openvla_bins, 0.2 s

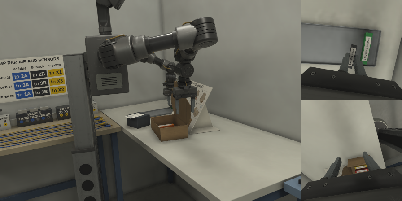R 173 52 1355, 6 96 27, -97 11 -19, 66. L 154 20 2111, 1 92 40, 96 -13 26, 17. Base. Camera 540, -7 -98 -21

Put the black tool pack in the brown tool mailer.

128 128 128 128 128 128 154 96 116 110 129 141 130 0 128 128 128
